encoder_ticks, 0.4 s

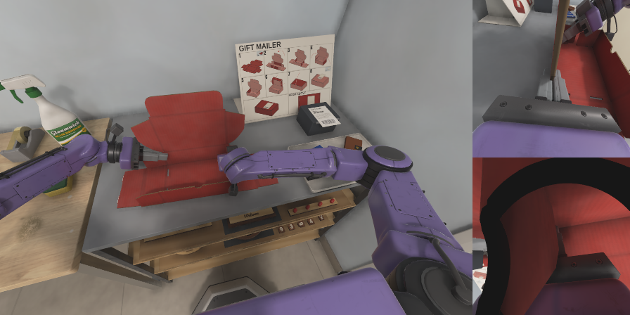R joints 74 39 92 118 -120 -99 115, 544 -86 23, 71 -2 -70, 3 100 0, 6. L joints 89 51 72 80 7 -65 94, 573 136 60, 3 -93 -37, -100 0 -9, 6. Torso joints 679. Base. Head -12 51. Camera 124 -16 549, 61 -13 -78, -21 -98 0
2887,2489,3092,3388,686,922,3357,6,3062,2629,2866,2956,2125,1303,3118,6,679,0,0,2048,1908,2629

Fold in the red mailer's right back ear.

2886,2491,3090,3389,678,924,3358,20,3072,2670,2857,3025,2094,1412,3101,5,679,0,0,2048,1910,2629
